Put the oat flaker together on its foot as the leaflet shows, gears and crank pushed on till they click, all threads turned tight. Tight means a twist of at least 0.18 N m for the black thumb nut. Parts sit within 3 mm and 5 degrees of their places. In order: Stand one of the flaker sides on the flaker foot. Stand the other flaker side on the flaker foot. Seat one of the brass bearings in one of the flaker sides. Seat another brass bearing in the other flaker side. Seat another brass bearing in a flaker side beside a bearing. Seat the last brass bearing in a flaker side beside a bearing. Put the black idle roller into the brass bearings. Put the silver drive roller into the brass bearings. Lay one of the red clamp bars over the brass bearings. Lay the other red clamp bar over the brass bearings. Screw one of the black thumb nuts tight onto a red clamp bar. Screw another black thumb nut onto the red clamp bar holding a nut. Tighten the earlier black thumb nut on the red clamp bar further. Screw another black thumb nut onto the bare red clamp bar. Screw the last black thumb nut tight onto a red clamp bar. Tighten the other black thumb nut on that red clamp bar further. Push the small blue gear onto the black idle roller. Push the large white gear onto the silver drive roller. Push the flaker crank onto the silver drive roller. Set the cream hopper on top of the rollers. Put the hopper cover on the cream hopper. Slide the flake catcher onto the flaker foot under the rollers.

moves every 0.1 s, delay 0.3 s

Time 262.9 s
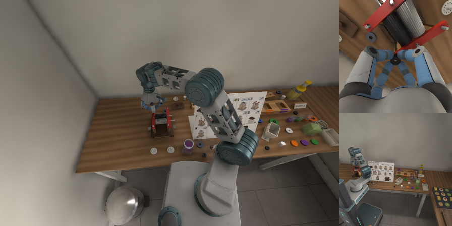C555 R474651367500600500401500487019t500481656i519500656m500519656r481500656e527566322 E510555

R500499500500556500500
R500499500500556501500
R500499500500555501500
R500499500500555500500
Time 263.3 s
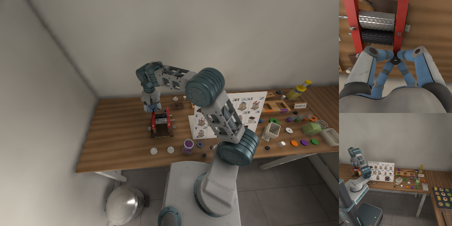C555 R474651367500600500423500564019t500481656i519500656m500519656r481500656e527566322 E510555

R500499500500556500500e500501500
R500499500500556500500
R500499500500555501500
R500499500500555500500i486499493r513499494
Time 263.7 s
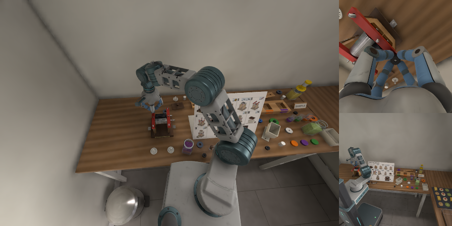C555 R474651367500600500493500600019t500481656i519500656m500519656r481500656e527565323 E510555

R500499499500556500500
R500499500500556500500
R501499499500555500500e502500499
R501499499500555500500
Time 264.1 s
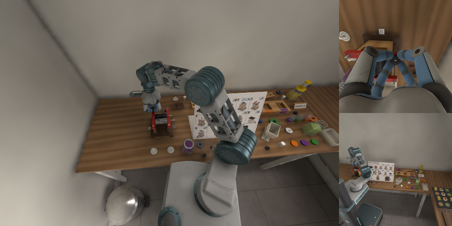C555 R473651367500600500568500573019t500481656i519500657m500519656r481500656e527565323 E510555

R500499499500556500500
R500499499500544500500
R500499499500521500500
hold
